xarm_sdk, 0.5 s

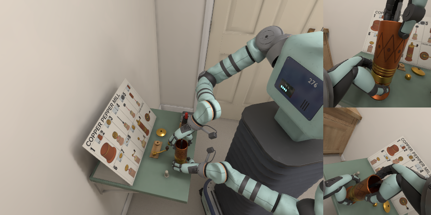R 446 -43 1006, -1 1 -100, 100 -7 -1, 48, tips 13 9 105, 20 69 105, 5 69 105. L 445 -39 888, 14 -80 -58, -99 -17 0, 47, tips 13 -10 104, 20 -69 105, 6 -69 105. Base. Camera 595 397 1686, -12 -70 -70, -98 20 -3
right.set_servo_cartesian([445.5, -42.8, 1006.4, -179.4, -0.7, 86.1])
right.set_gripper_position(505)
right.move_thumb(12.6, 8.7, 104.7)
right.move_index(19.9, 69.0, 105.3)
right.move_middle(5.3, 69.4, 105.3)
left.set_servo_cartesian([445.2, -38.5, 888.3, -179.8, -54.8, -80.4])
left.set_gripper_position(491)
left.move_thumb(12.9, -10.2, 104.4)
left.move_index(19.9, -69.2, 105.1)
left.move_middle(6.1, -69.5, 105.4)
base.move(0.0, 0.0, 0.0)

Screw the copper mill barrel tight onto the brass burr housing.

right.set_servo_cartesian([444.9, -41.7, 1005.8, -180.0, -0.1, 65.9])
right.set_gripper_position(350)
right.move_thumb(13.5, 19.5, 103.7)
right.move_index(19.0, 61.2, 105.4)
right.move_middle(5.2, 63.4, 104.6)
left.set_servo_cartesian([445.4, -37.2, 888.9, -179.9, -54.8, -80.3])
left.set_gripper_position(335)
left.move_thumb(16.5, -47.3, 92.4)
left.move_index(18.4, -49.8, 101.6)
left.move_middle(5.4, -50.7, 100.4)
base.move(-0.1, 0.0, 0.0)
